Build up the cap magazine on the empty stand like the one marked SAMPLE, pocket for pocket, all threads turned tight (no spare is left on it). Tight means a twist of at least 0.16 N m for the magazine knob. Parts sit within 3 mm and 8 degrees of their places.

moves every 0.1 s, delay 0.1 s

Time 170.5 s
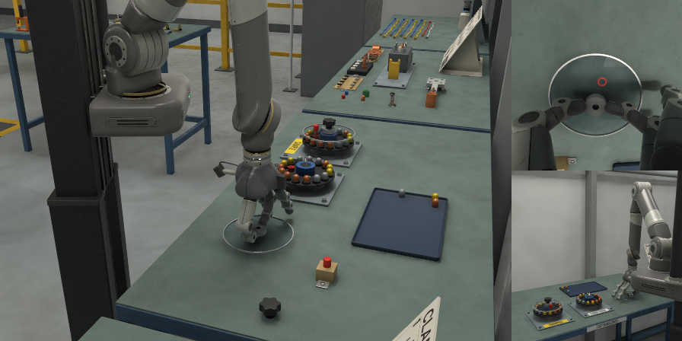C524 R503658530502600503542496591028t500472657i530611668m500523659r470611668e485492542

R518467532500497500500i500492505
R521476541500496501500t500511495i500492505m500483492r500494503e497486548
R521483546500495501500i500494503e499491545
R521485550500495500500t500510496m500484493r500496502
R519486550500495500500i500498501r500496502
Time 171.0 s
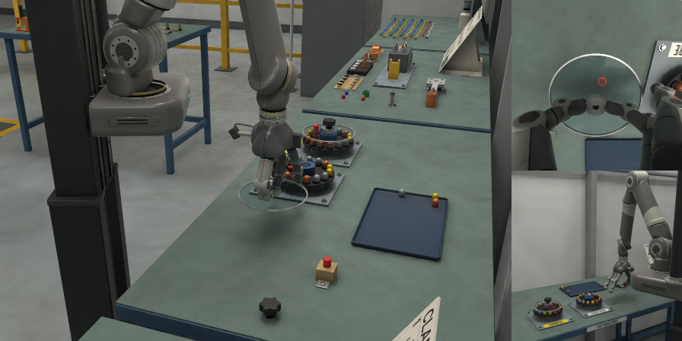C524 R513642548501600503536496593028t500472658i530599675m500523660r470601674e480481567

R519486548500495500500i500497501r500496502
R520486548500495500500
R521486548501495500500
R522485548501495500500t500509496m500485494r500498500
R521486547500495500500
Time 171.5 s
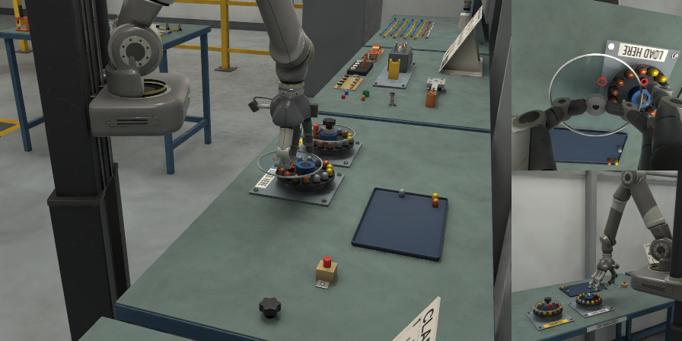C524 R524634576501600503527497596028t500472658i530595676m500523660r470597676e476479584

R520493545500495500500r500499500
R518502540501496500500e510508520
R513514527e516512516
R507522513501499500500
R502519504
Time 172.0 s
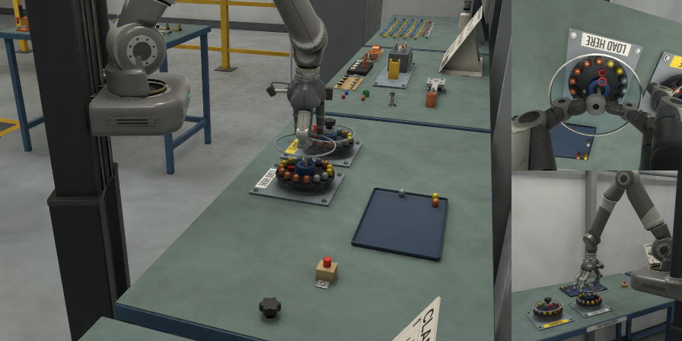C524 R534633598500600503520497598028t500472658i530595676m500523660r470595676e479482596

R500512500m500486494
R499505499
R500501499t500508496
hold
hold
